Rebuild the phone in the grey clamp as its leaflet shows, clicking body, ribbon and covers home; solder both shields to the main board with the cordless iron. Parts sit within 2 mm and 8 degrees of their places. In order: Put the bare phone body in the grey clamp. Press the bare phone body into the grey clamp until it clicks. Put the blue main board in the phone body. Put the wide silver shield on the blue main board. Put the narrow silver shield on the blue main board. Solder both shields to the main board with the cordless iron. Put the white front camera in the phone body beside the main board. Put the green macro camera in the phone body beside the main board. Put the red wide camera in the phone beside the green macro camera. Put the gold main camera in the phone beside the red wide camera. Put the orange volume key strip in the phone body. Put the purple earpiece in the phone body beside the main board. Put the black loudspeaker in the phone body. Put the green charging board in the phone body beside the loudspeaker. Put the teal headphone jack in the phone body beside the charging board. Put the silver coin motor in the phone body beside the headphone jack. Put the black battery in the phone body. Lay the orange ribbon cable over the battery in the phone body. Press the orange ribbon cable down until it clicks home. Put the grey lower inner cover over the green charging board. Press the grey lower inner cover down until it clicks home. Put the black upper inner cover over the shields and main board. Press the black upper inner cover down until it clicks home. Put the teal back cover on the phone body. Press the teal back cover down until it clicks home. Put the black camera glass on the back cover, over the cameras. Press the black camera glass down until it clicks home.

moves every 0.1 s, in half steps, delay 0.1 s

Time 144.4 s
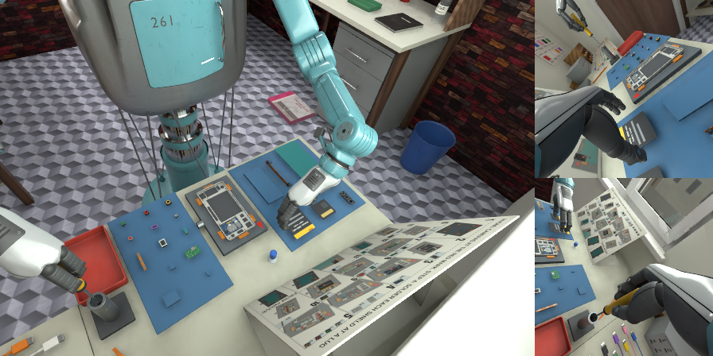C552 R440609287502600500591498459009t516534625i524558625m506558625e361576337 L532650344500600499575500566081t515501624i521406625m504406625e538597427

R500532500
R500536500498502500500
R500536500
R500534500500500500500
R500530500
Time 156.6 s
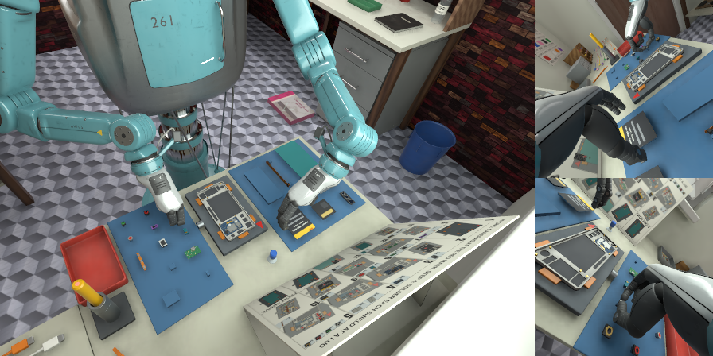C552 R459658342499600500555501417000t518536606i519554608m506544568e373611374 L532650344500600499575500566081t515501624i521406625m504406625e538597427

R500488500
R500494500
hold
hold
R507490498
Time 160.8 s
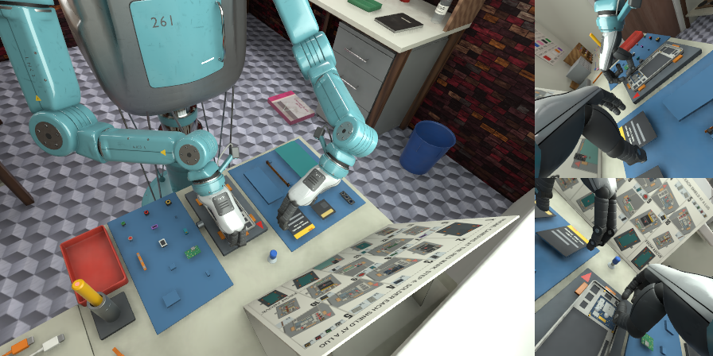C552 R493655330500600500556499417000t518535607i518558608m506543570e407612362 L532650344500600499575500566081t515501624i521406625m504406625e538597427

R414494506
R402496507m500501502
R399496509
R397496508500502502500e399474502
R397498508
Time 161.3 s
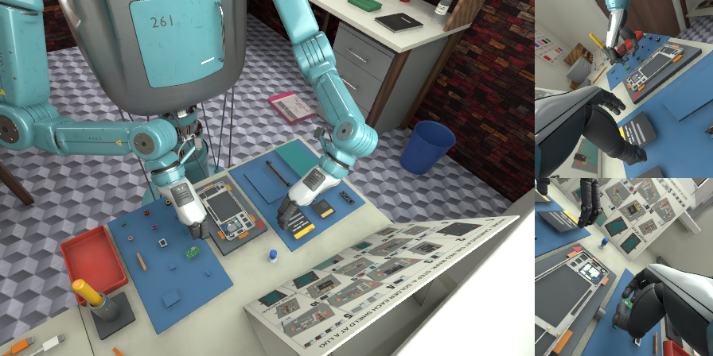C552 R471652331501600500556499417003t517534606i518561608m507543573e384611364 L532650344500600499575500566081t515501624i521406625m504406625e538597427

R397498508
R399498509502502500500
R404500508
R414502506
R429504505
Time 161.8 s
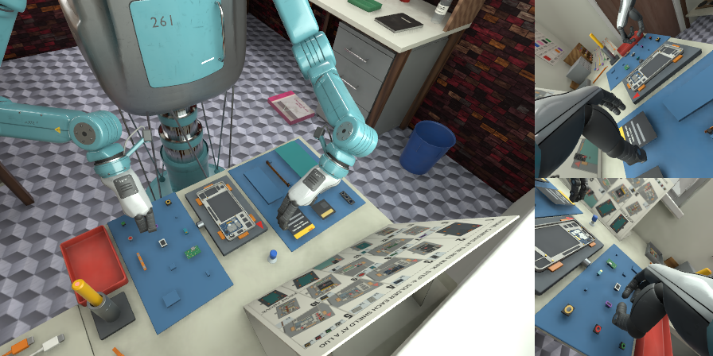C552 R444652334500600500555500416003t517534606i518561608m507543574e357599366 L532650344500600499575500566081t515501624i521406625m504406625e538597427

R446504503
R462502503
R477500501
hold
hold
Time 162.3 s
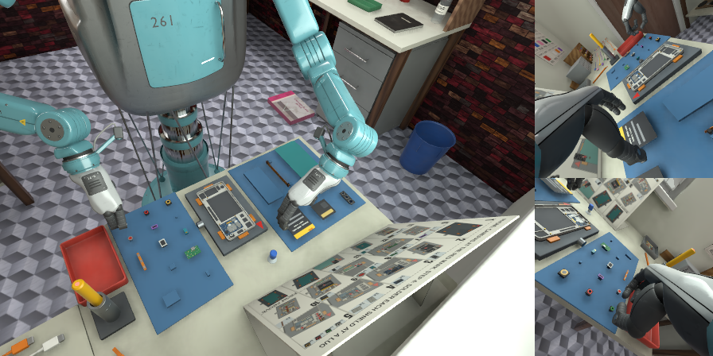C552 R430652335500600500555500416003t517534606i518561608m507543574e346588366 L532650344500600499575500566081t515501624i521406625m504406625e538597427

hold
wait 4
Lt505497501i500497500m500499500
Lt532478500i501488497m500491500
Lt554451487i503468487m500474497
Lt552428468i505461478m500459490
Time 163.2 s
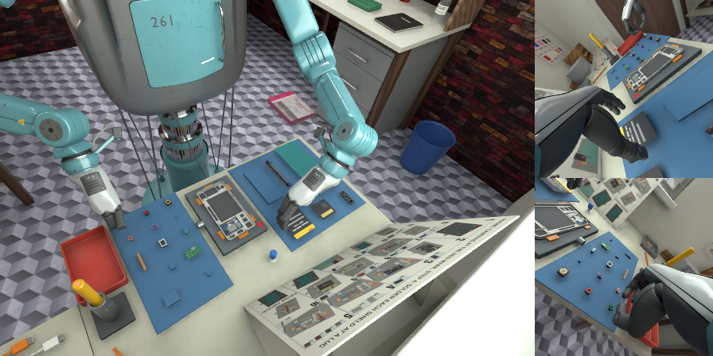C552 R430652335500600500555500416003t517534606i518561608m507543574e346588366 L532650344500600499575500566080t524497625i521402625m504403626e538597427

Lt518419454i504469480m501457482
Lt488436459i502483486m501467480
Lt482465477i501491492m501485489
Lt492491495i499499500m500497497
Lt498507506i494522517m499524515
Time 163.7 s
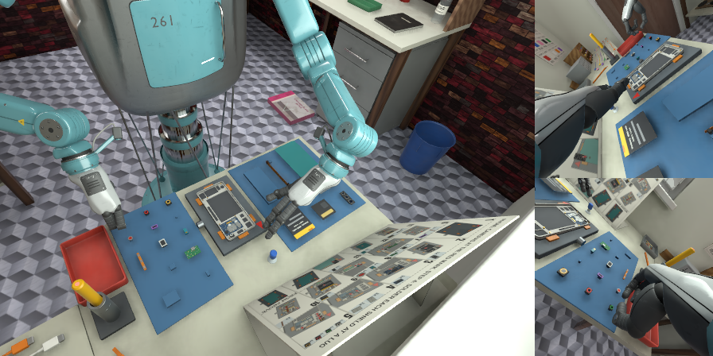C552 R430652335500600500555500416003t517534606i518561608m507543574e346588366 L532650344500600499575500566031t563401576i526360601m505350606e538597427

Lt493521513i491555529m499571516
Lt481534511i492580522m501598483
Lt469543501i497571507m502579456
Lt470538493i500544498m502538458
Lt480524493i501516497m501508480
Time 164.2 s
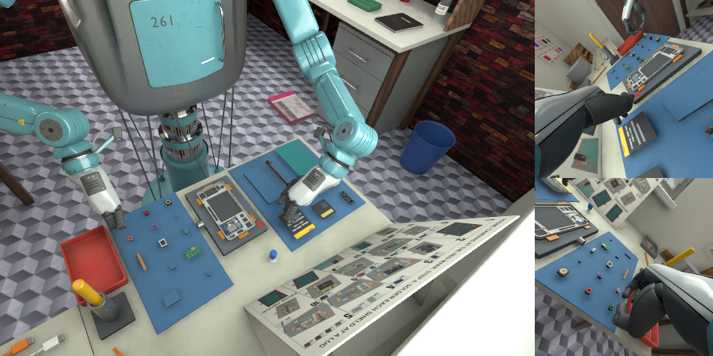C552 R430652335500600500555500416003t517534606i518561608m507543574e346588366 L532650344500600499575500566000t543430589i516434629m505448599e538597427

Lt489512496i500506498m501502493
Lt496503497m501500494
L490500498497496503500t498502498i500502500m500500495
L473500491492490506500i500501500
L452500486487482509500i500501500
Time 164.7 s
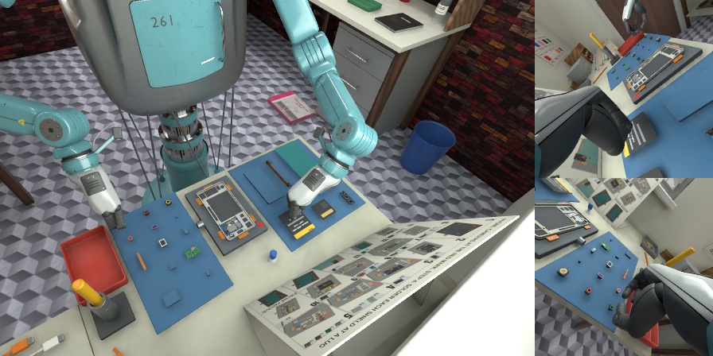C552 R430652335500600500555500416003t517534606i518561608m507543574e346588366 L531650344499600498574501567000t522454581i517452624m506456575e537597427

L434500482483476512500t499501500i500501500
L427500478480474516500
L423500477477472517500e467534535
L421500477477472517500e471530536
L421500479477472517500e468528531
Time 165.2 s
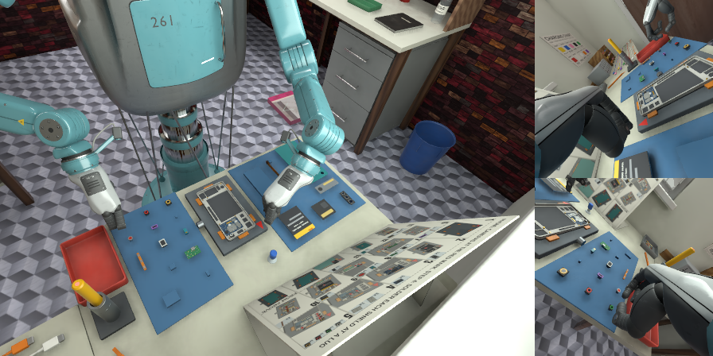C552 R430652335500600500555500416003t517534606i518561608m507543574e346588366 L514649338490598482557521579000t521456580i517453624m506456574e529606435

L423502479480474516500e453528524
L429504479483480512500
L443512480488488507500
L464520485
L482520491
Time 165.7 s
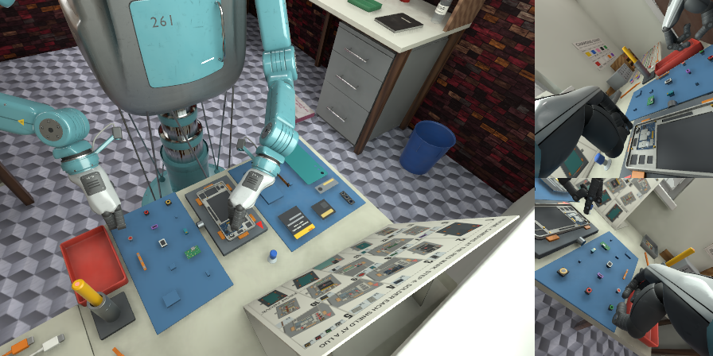C552 R430652335500600500555500416003t517534606i518561608m507543574e346588366 L494650332483592463537540584000t521456580i517453624m506456574e517612440

L495514497
L502508499
L506504501
L506502501
L506500501
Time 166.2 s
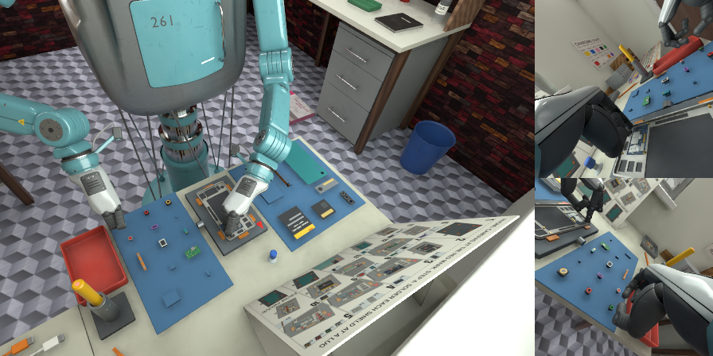C552 R430652335500600500555500416003t517534606i518561608m507543574e346588366 L492654331483591463537541584000t521456580i517453624m506456574e516612439

L508500500
L510500500
L508500502
L504500501
L504492501
